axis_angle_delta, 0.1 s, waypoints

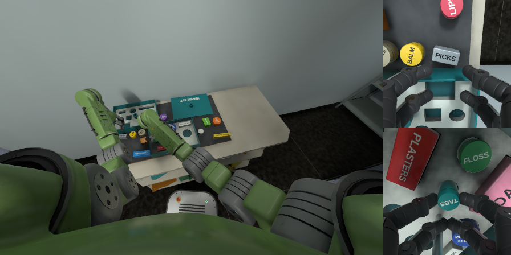R 471 192 64, 18 -14 -97, 67 74 2, 22, tips 18 -17 146, 18 21 146, -18 6 145, -18 -5 146. L 482 495 114, 0 0 -100, -27 96 0, 36, tips 19 26 147, 18 -26 147, -18 -26 147, -18 25 146. Base. Camera 102 8 788, 52 3 -85, 7 -100 0

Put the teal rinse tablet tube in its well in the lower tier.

right position: 0.0 0.0 -0.4; rotation: 0.77 -0.64 -0.03 0.1; gripper: 0.7; thumb: 0.0 0.9 -0.3; index: 0.0 -1.3 -0.5; middle: 0.0 -1.1 -0.5; ring: 0.0 1.1 -0.5
left position: 0.0 -0.1 0.0; rotation: 0.10 0.00 1.00 0.8; gripper: 3.5; thumb: 0.0 -0.1 0.0; index: 0.0 0.0 0.0; middle: 0.0 -0.1 0.0; ring: 0.0 0.1 0.0
base: 0.0 0.0 -0.1
